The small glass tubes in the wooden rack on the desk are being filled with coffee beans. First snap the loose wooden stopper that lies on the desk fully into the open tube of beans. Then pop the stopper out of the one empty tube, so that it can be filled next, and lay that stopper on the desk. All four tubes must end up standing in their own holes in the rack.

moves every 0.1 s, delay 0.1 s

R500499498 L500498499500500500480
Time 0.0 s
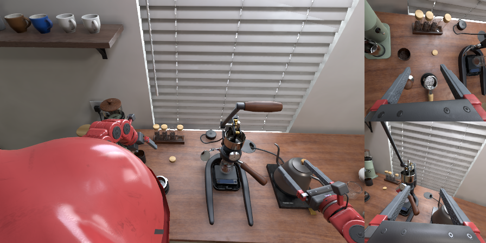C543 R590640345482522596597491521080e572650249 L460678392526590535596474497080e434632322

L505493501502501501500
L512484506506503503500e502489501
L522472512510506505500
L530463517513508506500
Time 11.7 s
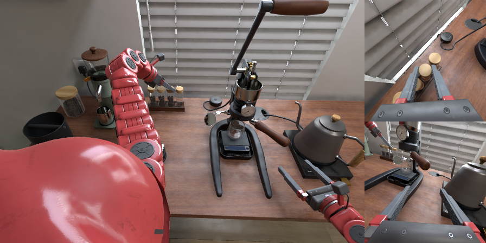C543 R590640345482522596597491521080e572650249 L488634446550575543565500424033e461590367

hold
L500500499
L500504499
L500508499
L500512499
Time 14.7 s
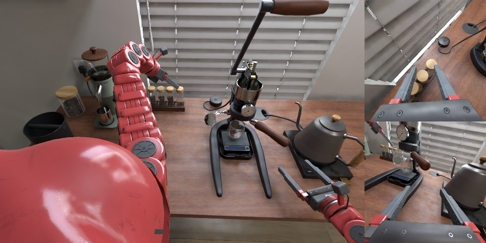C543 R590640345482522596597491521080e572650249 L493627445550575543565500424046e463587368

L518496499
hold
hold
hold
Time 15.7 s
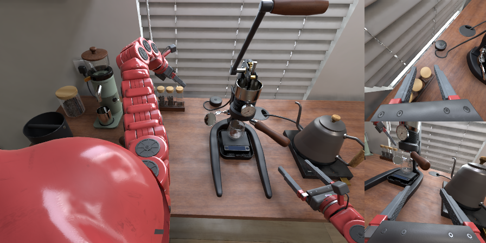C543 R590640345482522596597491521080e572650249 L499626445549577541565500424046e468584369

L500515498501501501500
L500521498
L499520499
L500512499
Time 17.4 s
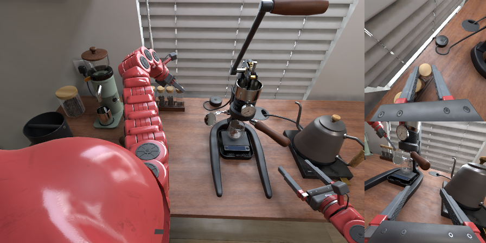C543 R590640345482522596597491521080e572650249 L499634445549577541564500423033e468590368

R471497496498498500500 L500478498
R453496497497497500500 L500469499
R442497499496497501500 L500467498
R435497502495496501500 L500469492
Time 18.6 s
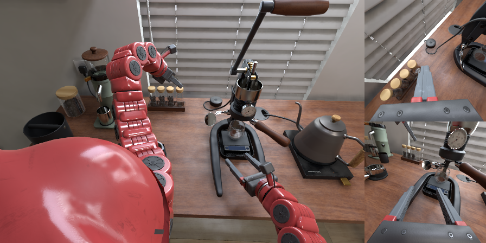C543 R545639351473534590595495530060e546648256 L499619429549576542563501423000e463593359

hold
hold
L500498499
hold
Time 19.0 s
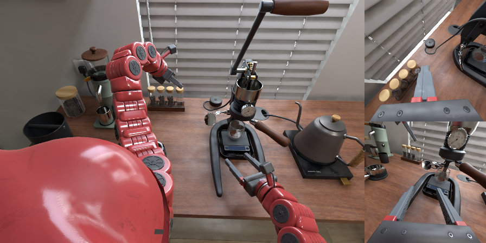C543 R545639351473534590595495530060e545648256 L499619429550576541563501422000e462593359

L500498499500500500540
L500502507500500500540
L499506517500499500540
L499510528500499500533
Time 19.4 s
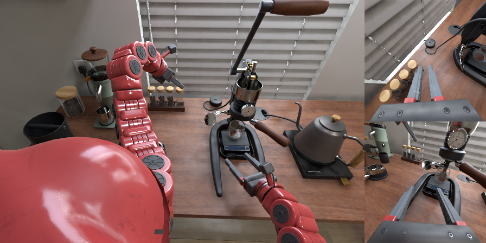C543 R545639351473534590595495530060e545648256 L499620430550576541563500422021e463593360

L498512535501498500500
L499514534
L498511530
L498507519500499501500
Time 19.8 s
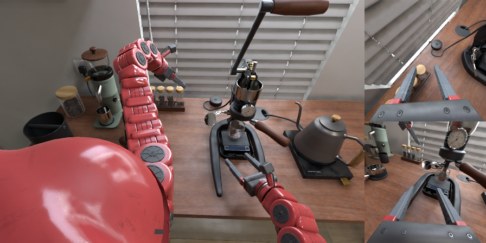C543 R545639351473534590595495530060e545648256 L499624441550576541564499423046e468588365

L499502510
hold
L500499500501499501500
L500498499
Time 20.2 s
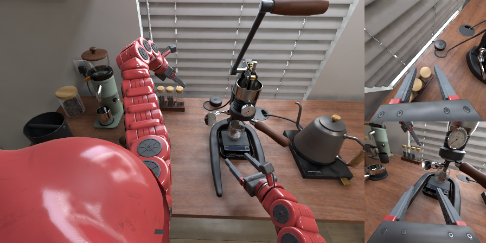C543 R545639351473534590595495530060e545648256 L499626445549577541564500423046e469584368

hold
hold
hold
hold
hold
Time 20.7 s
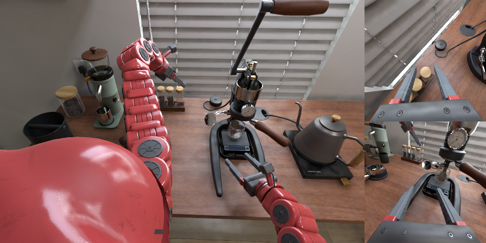C543 R545639351473534590595495530060e545648256 L499626445549577542565500424046e469584368

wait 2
L500507499
L500515499
L499521499
L499519499
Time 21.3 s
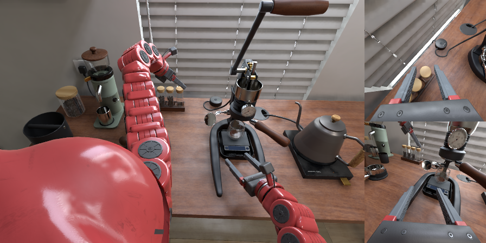C543 R545639351473534590595495530060e545648256 L499629445549577542565500424046e469586368

L500512499
hold
hold
L500498498500500499460
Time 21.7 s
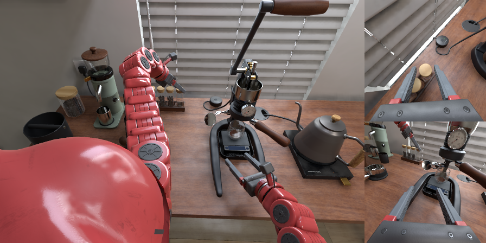C543 R545639351473534590595495530060e545648256 L499634445549577542565500424046e469590368

L500498498500500499460
L499498498500500500460
L500498499500500500466
hold
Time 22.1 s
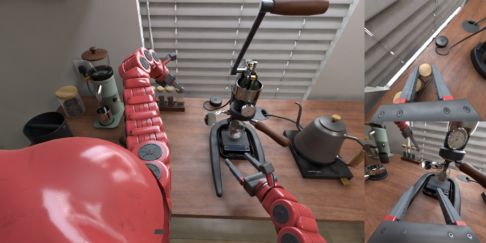C543 R545639351473534590595495530060e545648256 L499634445549576542565500424033e469591368

hold
hold
R494499503 L500487498
R487499508499499500500 L500476498
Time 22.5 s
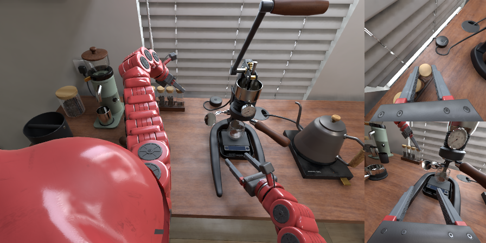C543 R545639351473534590595495530060e545648256 L499634445549576542565500424033e469590368

R480498513498499500500 L500466498
R475498516498498500500 L500463496
R471499518498498500500 L500468486500501500500
R468499520497498500500 L499475472
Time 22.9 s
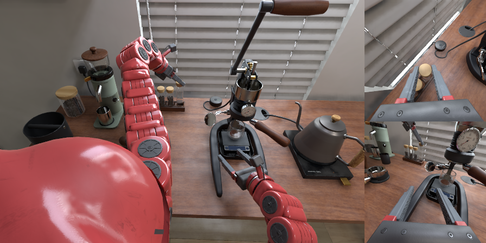C543 R539639356472535589595496532060e543646260 L499624445549576542565500424033e469584368

R467498522497498500500e487492519 L500485456500502500500
R466497522497498500500 L502494445
R466499522497498500500 L505502437499503500500
R465499522497498501500 L508508432499504500500
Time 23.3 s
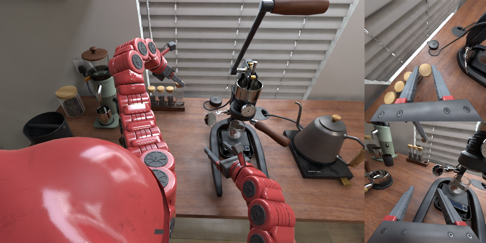C543 R527638364469539587594497534060e538643266 L499618431549576543564501424033e465590361

R465497522498498500500 L509512430499504500500
R466497521498498500500 L510514429498504500500
R469499519498498500500 L511514431498504499500
R474498517498498500500 L510514434498504499500e466513468
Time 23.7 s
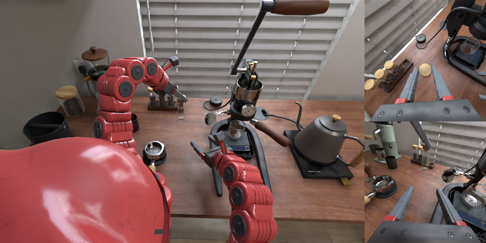C543 R516638372467541585593499537060e532639273 L502622409550576542562502422033e453599347

R479499514 L508512443498504499500e472512474
R483499510 L506509454
R489498506 L504505470
R494498502500500500500
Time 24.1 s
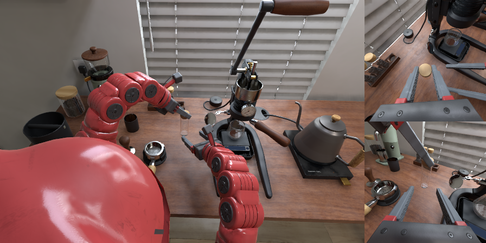C543 R509639377466543584592499538060e528636278 L504626391551577539560502420033e443603337

hold
R500498499
hold
hold
hold
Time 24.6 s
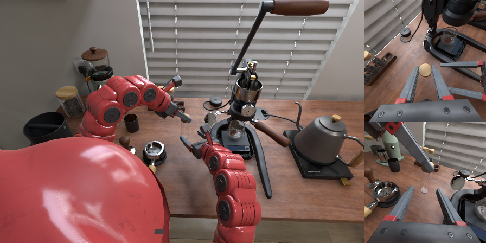C543 R508638377466543584592500538060e527636278 L504627389552577538559500419033e441604335

hold
R501498499
R501497498
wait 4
R500499499
hold
hold
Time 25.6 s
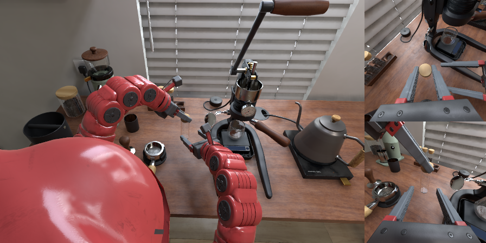C543 R508638377466543584592500538060e527635278 L504627389552576538559500419033e441604335

hold
R495503509500500501500
R490508520
R487513527
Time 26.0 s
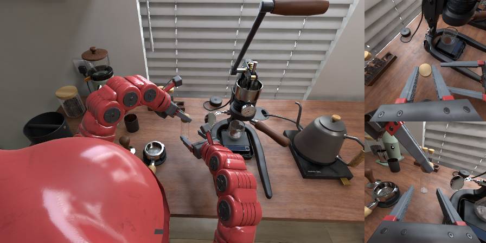C543 R508638378466543584592500538060e527635279 L504627389552576538559500419033e441604335

R487513527501500501500
R488513524
R490510521
R494506513
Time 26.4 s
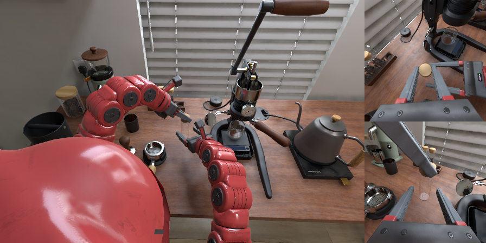C543 R503643388465542584592501538060e527634284 L504627389552577538559500419033e441604335

R497503506500500500500
hold
R500499499500500500460
R500499498500500500460
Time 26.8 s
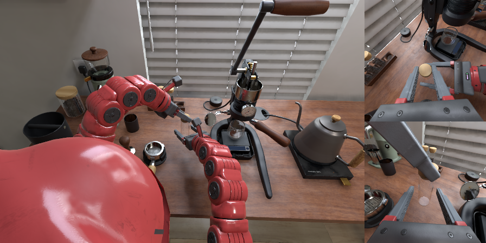C543 R502645391465542584592501538060e527632287 L504627389552576538559500419033e441604335

R500499498500500500460
R500498499500500500460
R500498499500500500460
hold
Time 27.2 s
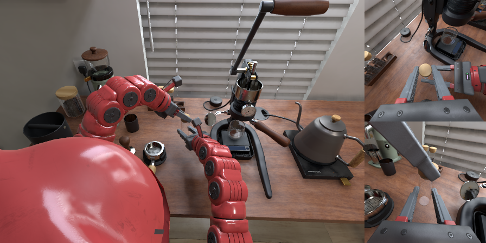C543 R502645391465542584592501538033e527632286 L504627389552576538559500419033e441604335

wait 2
L500493498
L500488498
L500483498
R500502499 L500481498
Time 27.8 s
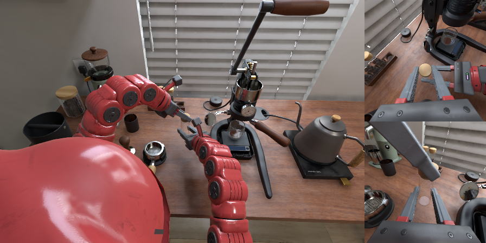C543 R502644391465542584592501538033e527632287 L504626389552576539559501419033e441603335

L500482498
L500484498
L500488498
L500493499
